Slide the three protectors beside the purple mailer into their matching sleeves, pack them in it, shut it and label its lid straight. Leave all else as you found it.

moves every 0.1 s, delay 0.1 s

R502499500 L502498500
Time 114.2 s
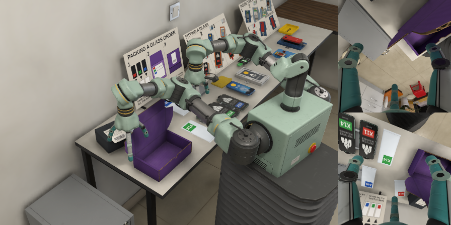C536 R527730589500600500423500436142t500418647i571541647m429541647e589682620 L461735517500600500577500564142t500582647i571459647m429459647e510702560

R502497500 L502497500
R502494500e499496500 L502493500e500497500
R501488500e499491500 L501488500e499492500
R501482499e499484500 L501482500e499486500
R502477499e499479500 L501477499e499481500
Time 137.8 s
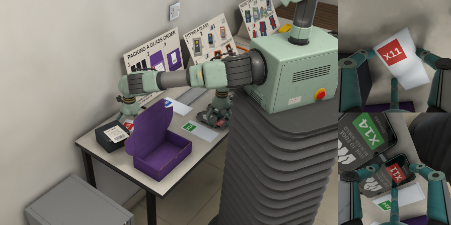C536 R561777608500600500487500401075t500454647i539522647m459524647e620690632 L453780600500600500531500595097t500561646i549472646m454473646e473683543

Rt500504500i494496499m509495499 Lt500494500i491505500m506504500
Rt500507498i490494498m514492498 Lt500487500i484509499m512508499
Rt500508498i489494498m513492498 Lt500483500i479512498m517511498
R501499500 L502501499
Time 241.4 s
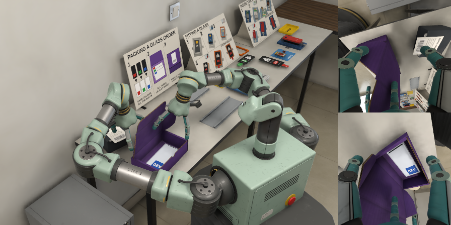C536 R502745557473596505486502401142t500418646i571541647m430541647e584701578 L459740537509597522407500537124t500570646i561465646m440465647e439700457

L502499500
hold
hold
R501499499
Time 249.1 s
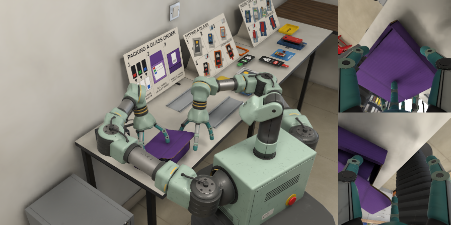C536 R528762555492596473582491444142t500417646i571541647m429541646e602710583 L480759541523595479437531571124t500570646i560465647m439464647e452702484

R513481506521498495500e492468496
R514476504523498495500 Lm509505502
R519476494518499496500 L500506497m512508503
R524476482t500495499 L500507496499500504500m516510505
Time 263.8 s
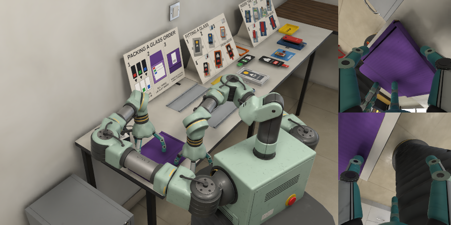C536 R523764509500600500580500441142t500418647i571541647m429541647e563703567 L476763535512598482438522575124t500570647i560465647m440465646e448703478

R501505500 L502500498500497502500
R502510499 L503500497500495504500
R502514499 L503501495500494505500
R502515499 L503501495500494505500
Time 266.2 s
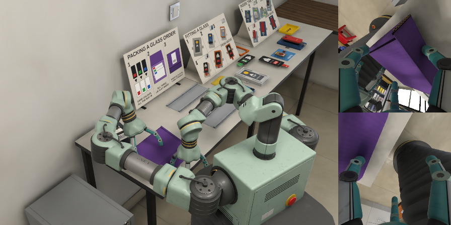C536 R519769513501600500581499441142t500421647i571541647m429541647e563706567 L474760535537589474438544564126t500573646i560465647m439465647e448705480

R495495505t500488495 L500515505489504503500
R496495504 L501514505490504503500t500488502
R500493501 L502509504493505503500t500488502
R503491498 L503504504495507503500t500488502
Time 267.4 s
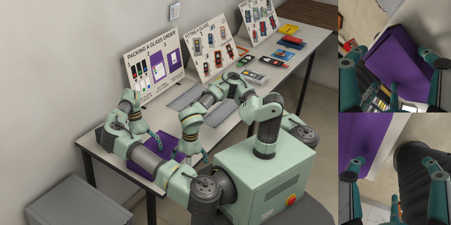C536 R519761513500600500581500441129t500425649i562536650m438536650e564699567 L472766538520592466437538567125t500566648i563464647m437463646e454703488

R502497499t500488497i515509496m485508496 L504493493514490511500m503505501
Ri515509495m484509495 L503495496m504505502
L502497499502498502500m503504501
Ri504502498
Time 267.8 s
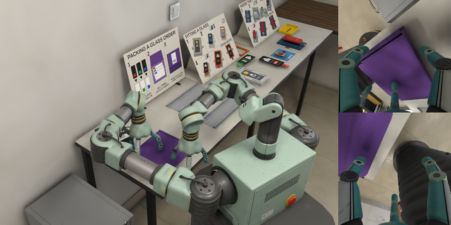C536 R520759512500600500581500441140t500420648i567539649m433538649e564699566 L473764536510598484425519564124t500570647i560465647m439466646e447704478

Rt500499499
Lm502501500
L501499499m501501500
R502502499 L502499498500498500500m501500500
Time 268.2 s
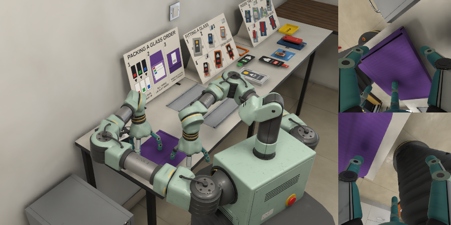C536 R520760513500600500581500441142t500418647i571541647m429541647e564699566 L473764536510598484425519563122t500570647i560465647m440467647e447704478

R504507499500499500500 L503499496500495501500
R506512498 L504499494500492501500m500499500
R507514498500498500500 L504499493499491501500
R505514499 L504500493499491501500m500498500
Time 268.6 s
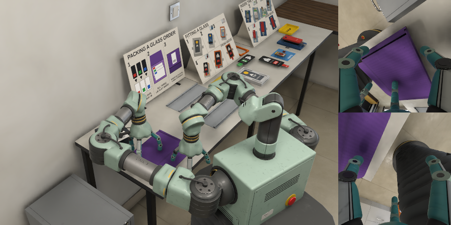C536 R521762512500600500582500442142t500418646i571541647m429541646e564700567 L474763535511598484421518559122t500570647i560465647m441467647e447705477

R503513500 L503500495499493501500m500498500
R500511502 L503500496500495501500m500498500
R497509503 L502500497500497500500
R495507504 L502499498501498498500m500498500
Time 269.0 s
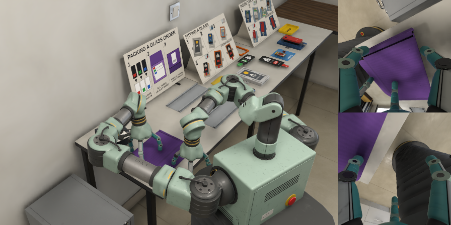C536 R521767512500600500582500443142t500418646i571541647m429541646e564703567 L474763533512598485416518552123t500570647i560465647m440466646e446705475

R494505505 L501498499501499496500
R493503506 L500497500501499495500
R493500506t500497500 L500496500500499494500
R493497506t500497499 L500495500500499492500t500498500m499501500
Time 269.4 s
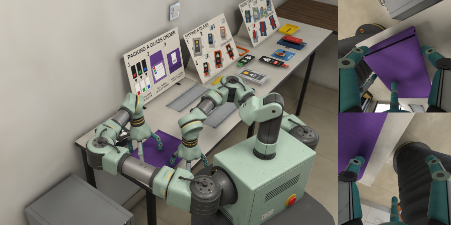C536 R519768514500600500582500443142t500420647i571541647m429541646e564704567 L474763533516598487416521551125t500572647i560465647m440464646e445707474

R493493506t500496499 L500494500499499491500t500496500
R494492505t500494498 L500495501500499491500t500495500
L501496500t500494501
Rt500493497 Lt500493501
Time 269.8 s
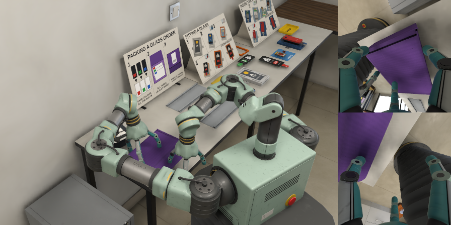C536 R517766516500600500582500443142t500421648i571541647m429541646e564703567 L473762533526596487418529549126t500574646i560465647m439465647e444708472

Rt500493497
Rt500492496 Lt500492501
Lt500491502
R501497500t500493497 L503500500500501502500t500491502
R504495498t500493497 L503502500500502506500t500491502
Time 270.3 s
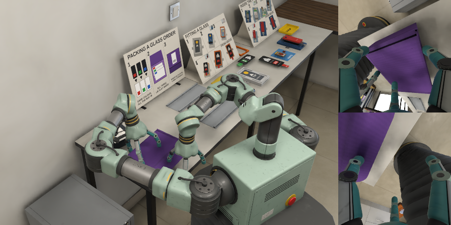C536 R516766516500600500582500443142t500419647i571541647m429541646e564703567 L473762533527595487418530549126t500573646i560465647m439465647e444708472

R507492496 L504503500500503510500t500491502
R510489493 L504504500499502511500t500491502
R515487489t500506503i496497502m505497502 L503502501499502509500t500498501i503499500m498499500
R520487485t500520507i480489506m520489506 L501501502499503506500t500502500
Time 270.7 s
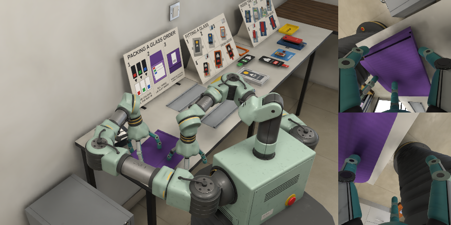C536 R518764515500600500582500443142t500413644i571541647m429541646e564701567 L473763533518597486417522551121t500565648i560465647m439465647e445707474

R522493484t500518506i482490505m518490505 L500500501499504503500t500502500i500499500m501500500
R521500485t500507502i494497502m506497502 L500501501499504502500t500504499i498501500
R516509488t500492498i511506497m489506497 L501500501500503501500i498501500
R511516492t500488496i516509495m484509495 L501500501500502500500t500503499
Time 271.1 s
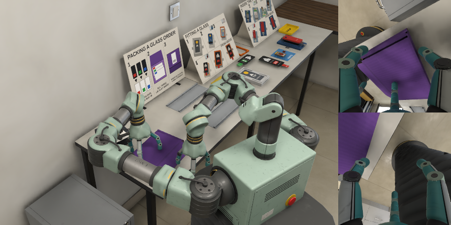C536 R524762510500600500582500443116t500430650i555532652m445532651e564700567 L473763534513598485418519554124t500567648i561464647m438464646e446705475

R506517496 L501499500501501499500
R503511498 Lm502501501
L501499499
Lm502501501
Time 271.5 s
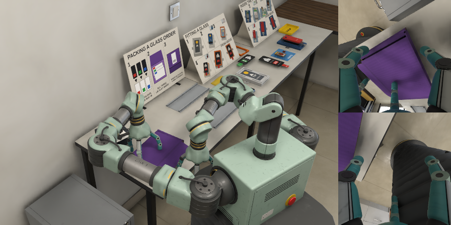C536 R527767508500600500582500443142t500418646i570540647m430541647e563704567 L473764534513598485419519555124t500570647i561465647m439465646e446706475

hold
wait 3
R502499501
hold
hold
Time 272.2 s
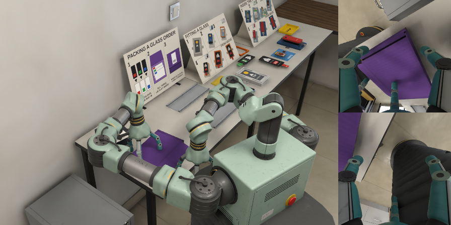C536 R527767508500600500582500443142t500418646i571541647m429541647e563704567 L473764534513598486419519555124t500570647i561465647m439465647e446706475

hold
hold
R502505500500497500500 L504499498500498500500
R502510501500494500500 L507499497500495500500
R500511503500494500500 L507498496500494499500
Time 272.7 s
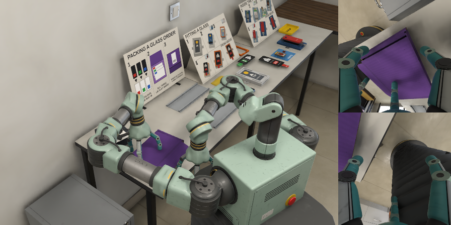C536 R527768508501600500583499444142t500418646i571541647m429541647e564705567 L473764534514598486418519554123t500570647i561465647m440465647e446706475

R497507504 L505497496500494498500
R496502504 L502496497500495495500m501500500
R496498504 L501495498500495493500m499499500
R495496504500500501500 L500495499500496492500
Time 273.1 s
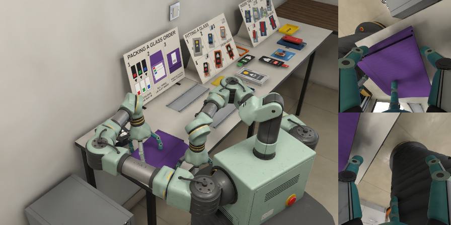C536 R526771510501600500585499448142t500418646i571541647m429541647e564706568 L475763533518597487415522548123t500570647i561465647m441466647e445707473

R493495505 L499495499499497491500m498499499
R491494507 L499494500500498490500
R489493508 L498494501500498489500
R486492510 L498494501500498489500
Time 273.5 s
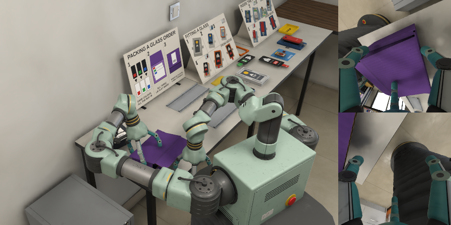C536 R523770512500600500585500448142t500419646i571541647m429541647e564705568 L474761533529595488417532546125t500571646i561465647m439465646e444709472

R485491510t500499500 L498494501500497488500
R484488511 L498493501500496487500
R484485511 L499493500500495486500t500495501
R485483510 L499494500500495486500t500492502
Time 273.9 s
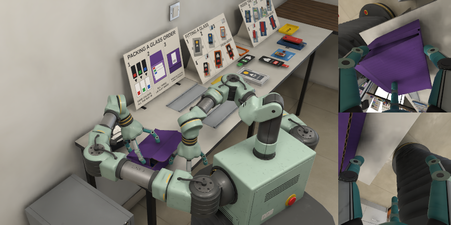C536 R518766515500600500585500448142t500419647i571541647m429541647e564703567 L473759534543590490420543543129t500577645i561465647m439465646e443711470

R487484509t500497499 L500494500500494487500t500489503m501500501
R486488510 L501496499499495490500t500485503
R484492511 L503497499499496492500t500483503m502500501
R487496509t500496498 L505498498t500485503i494503501m508504501
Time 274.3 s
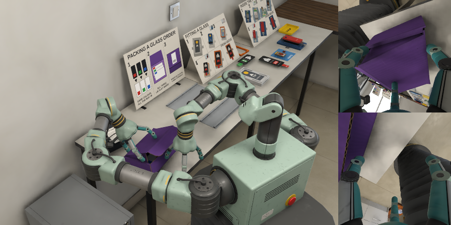C536 R514762518499600500585501448142t500420648i571541647m429541647e564699567 L471758535555584495424552538132t500580644i561465647m438465646e442714468

R490498506t500494497 Lt500480504i485508502m517508502
Lt500472505i477513501m526513502
Rt500491496 Lt500472505i481511501
Rt500490495 Lt500476505i489506501m521509503
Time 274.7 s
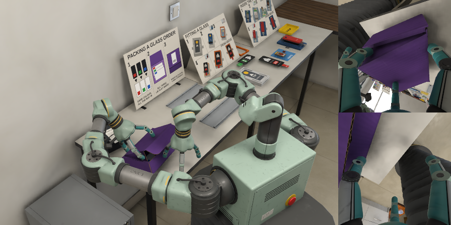C536 R512761519498600501585502448142t500423649i571541647m429541647e564698566 L470757535558581497425555537125t500582644i551471648m438467646e442715467

Rt500490495 Lt500479505i498501501m515506503
Rt500490495 Lt500481504i502498500m512504502
R498499502t500490495 Lt500483504i505496499m510502502
R503501499t500490495 L510502496497503503500t500484504i505495499m508500502
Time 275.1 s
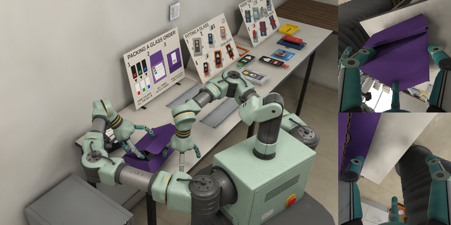C536 R512761519498600501585502448142t500420647i571541647m429541647e564698566 L470757535559581497425555537124t500583643i551473649m438468646e441715467

R507503496t500491495 L511503496497504505500t500486504i505495499m507500502
R509506494 L511503496497505507500m506499502
R510509493 L510504496497506509500t500488503i502498499m505500501
R510511493t500496498 L510504496497507510500i502498500m504500501
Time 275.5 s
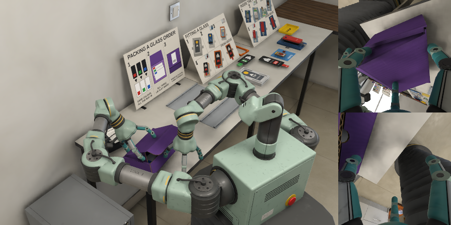C536 R515763517498600501585502448142t500414644i571541647m429541647e564699567 L471757535555583495424553538129t500582644i556468647m438467646e442714467

R511512493t500498499 L509505497498507511500t500488503i501499500m505501501
R512511492 L508505498498507513500t500487504i498501501m507503502
R515510490t500500501 L507506499498506514500t500485504i494503501m510505502
R517508488t500501501 L506507499499507516500
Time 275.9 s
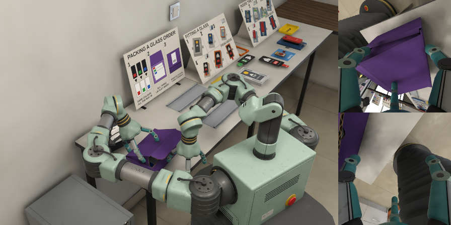C536 R518766515499600501585502448142t500413644i571541647m429541647e564701567 L472759534543590490420543542126t500577645i557467648m440465647e442712469

R519506488t500502501 L505508500499508517500
R519503488 L503508502500509518500t500493501i497502500m506505501
R517501490t500505502i498499501m503498501 L501507504500510516500t500496500i499501500m505504501
R513500492t500516505i483490505m518490505e500507500 L499505505500510513500t500500499i503498500m501502501
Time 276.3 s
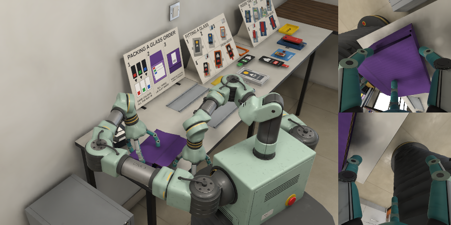C536 R524769511499600500585501448142t500416646i571541647m429541647e564704568 L473762534525596487418528549111t500566648i552470648m444467647e444708473

R509500494t500530507i463479506m537479506 L499504505500509509500t500505499i509495499m495498500
Rt500540504i449470500m551471500 Lt500508499i511494498m492496499
Rt500491496i512507495m488507495 Lm491496499
Ri528516494m472516494 Li505497499m492497499
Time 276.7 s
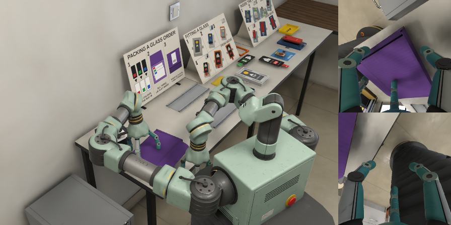C536 R527769509500600500585500448068t500449652i533519652m468519652e564706568 L472763536515598485420521557123t500571647i560465647m441465647e446705476

Rt500487496i516509495m484509495 L502499499500500501500t500498500i499500500m497500499
Rt500505497i503502495m496502495 Li498501500m500501499
Rt500501499i503502498m497502498 L501498500i498501500m502502499
Rt500486499i516510499m483509499 Lm503502500
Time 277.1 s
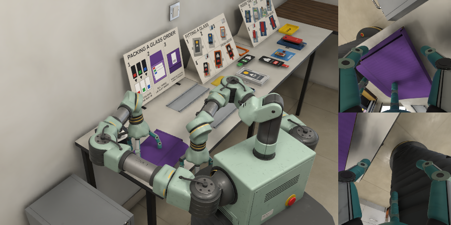C536 R527769509500600500585500448110t500434647i554531648m447531647e564706568 L472764536514598485420520557127t500570647i561465647m436464646e446705476

Rt500487500i516509499m484509499
Rt500490499m490505499 Lm502501500
Lm503501500
hold
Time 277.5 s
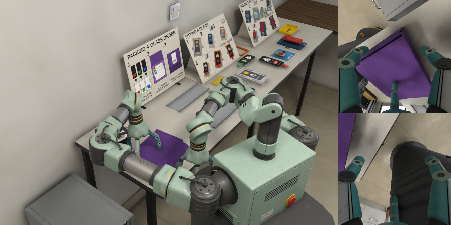C536 R527769509500600500585500448142t500419647i570541647m429541646e564706568 L472763536514598485420520557125t500570647i560465647m438465646e446705476

Rt500499500 Lm502501501
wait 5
L502500499
hold
hold
R499498501500499500500 L505500496500494501500
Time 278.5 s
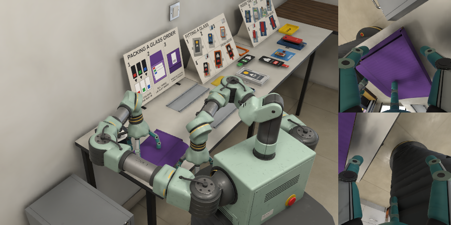C536 R527769509500600500585500448142t500418646i571541646m429541646e564706568 L472763536514598485420520557124t500570647i560465647m439465646e446705476

R497498502 L508500492500488501500
R495499503500499500500 L508500491500487500500
R495501503500499500500 L506499493500490500500
R495505504 L504499496499494500500
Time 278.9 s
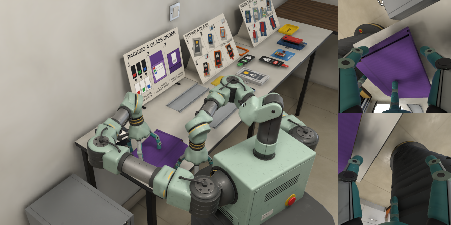C536 R526769510500600500586500449142t500418646i571541646m429541646e564705568 L473764534515598487415520549123t500570647i560465647m440466647e445707474

R496510504 L503499497499496501500m501499501
R496512504
R495513504 L502499499500499500500
R493512505 Lm500499500
